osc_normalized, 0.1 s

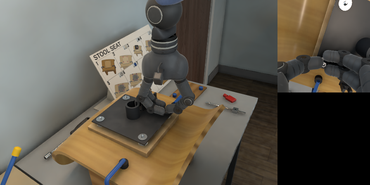R 408 -583 233, -1 0 -100, 81 -59 -1, 0, tips 0 -12 159, 15 8 158, -15 12 160. Base. Camera 601 -107 625, -21 -81 -54, -95 29 -7

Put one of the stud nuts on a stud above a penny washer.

[-0.005, 0.001, 0.000, 0.000, 0.000, 0.108, 1.00, 0.000, -0.010, 0.005, 0.000, 0.000, 0.000, 0.000, 0.019, 0.006, 0.000, 0.000, 0.000]
